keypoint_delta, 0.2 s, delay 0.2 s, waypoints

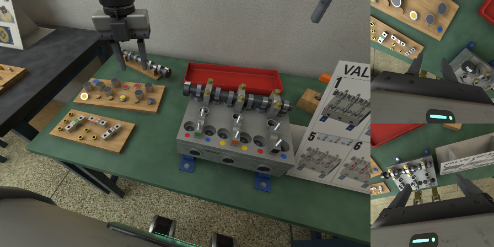R 279 112 296, 0 100 0, 97 0 -25, 110. L -137 263 390, 1 99 -10, 100 0 7, 46. Base. Head 14 53. Camera 462, 0 80 60, 100 0 0

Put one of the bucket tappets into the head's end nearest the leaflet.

L466604567505498501509498477 B500500500
